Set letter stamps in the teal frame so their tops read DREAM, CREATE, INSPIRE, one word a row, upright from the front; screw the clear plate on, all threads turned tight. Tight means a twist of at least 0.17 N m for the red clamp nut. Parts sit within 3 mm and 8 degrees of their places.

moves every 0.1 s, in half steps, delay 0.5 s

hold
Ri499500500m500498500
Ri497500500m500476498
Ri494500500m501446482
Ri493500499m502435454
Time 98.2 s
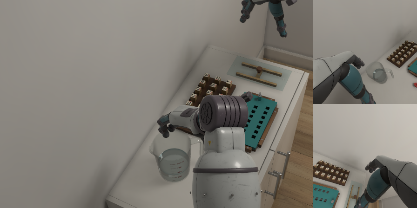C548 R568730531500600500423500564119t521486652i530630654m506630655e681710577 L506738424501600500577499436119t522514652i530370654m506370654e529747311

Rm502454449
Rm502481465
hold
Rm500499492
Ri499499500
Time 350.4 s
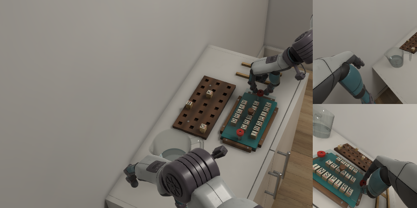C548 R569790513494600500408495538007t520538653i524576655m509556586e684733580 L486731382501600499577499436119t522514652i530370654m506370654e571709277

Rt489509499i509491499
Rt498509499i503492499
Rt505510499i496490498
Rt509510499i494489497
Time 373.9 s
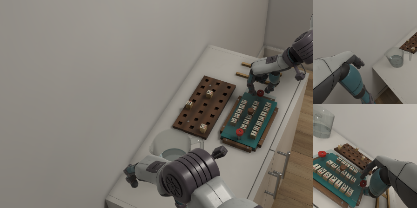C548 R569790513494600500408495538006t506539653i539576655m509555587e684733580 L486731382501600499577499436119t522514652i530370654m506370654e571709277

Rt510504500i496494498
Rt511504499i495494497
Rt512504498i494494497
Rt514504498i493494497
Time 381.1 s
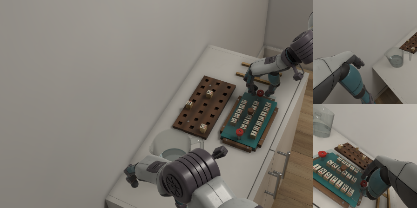C548 R569790512497600499408497539024t521534653i534578655m509580654e682733580 L486731382501600499577499436119t522514652i530370654m506370654e571709277

Rt502515496i498491497m500495497
R502504501502506501500t503527491i497485495m499490494
R502504501502514501500t504535486i496482493m498485493
R499504502503524499500i496481493m499486493
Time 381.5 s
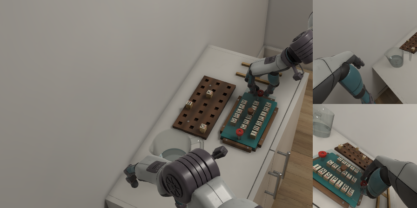C548 R568790512497600499408497539016t521537654i534573656m509574655e682733580 L486731382501600499577499436119t522514652i530370654m506370654e571709277

R498504503503532499500
R501504503502536501500m500485493
R501504503500536500500t508533487e455496489
R501504503501536498500
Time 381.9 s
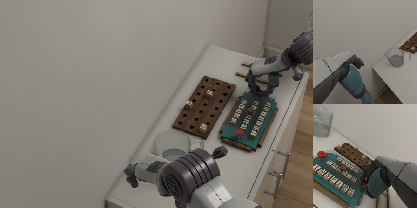C548 R569790512497600500409497542012t521539653i534572655m509572654e681733580 L486731382501600499577499436119t522514652i530370654m506370654e571709277

R502504504501536498500
R502504504501528498500
R502504504501518498500t511533487
R504504505501514498500
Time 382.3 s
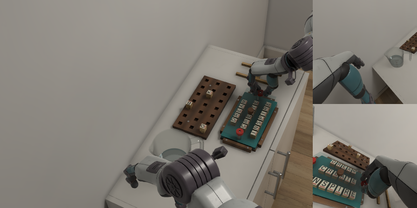C548 R568790512496600501421497561011t517540652i534571655m510573654e674734579 L486731382501600499577499436119t522514652i530370654m506370654e571709277

R504504505501514498500t513533488m498483492
R502504504501514498500
R502504504501514498500e485496498
R502504504500514500500
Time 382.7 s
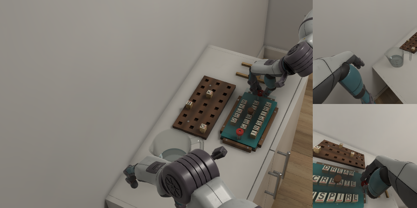C548 R568790512497600501435497576011t515540652i534570655m510574654e666733577 L486731382501600499577499436119t522514652i530370654m506370654e571709277

R504504505500514500500t514533487e485486493
R504504505501514498500
R502504504501514498500e484482495
R502504504501514498500
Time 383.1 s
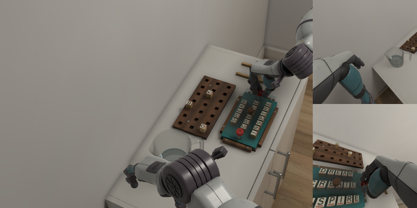C548 R568790512498600501442497582011t516540653i534570655m510574654e662734576 L486731382501600499577499436119t522514652i530370654m506370654e571708277

R502504504501514498500e486484496
R504504505500514500500e489484496
R504504505500514500500t515534487e489486496
R502504504501514498500e486486496
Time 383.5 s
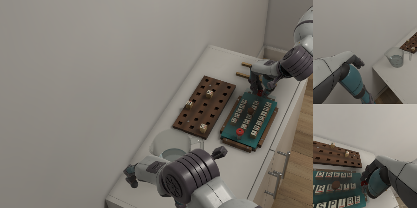C548 R568790512498600502450497586011t517540653i534570655m510574654e659731576 L486731382501600499577499436119t522514652i530370654m506370654e571709277

R502504504501514498500e484484492
R502504504501514498500e485484493
R504504505501514498500e487488494
R504504505500516500500t516534486m498483491e485488491
